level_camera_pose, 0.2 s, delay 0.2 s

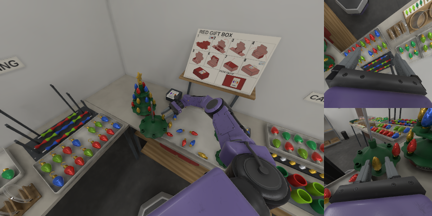R 17 604 509, -83 29 -47, -49 -1 87, 40. L -553 284 107, 1 100 0, -96 1 -27, 94. Base. Head -28 46. Camera 708, 0 72 69, 100 0 0
R504651377417529453451499587040 L362571277501600500404501473094 B500500500 E500500

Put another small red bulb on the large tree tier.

R517640367432564464442484580040 E500499
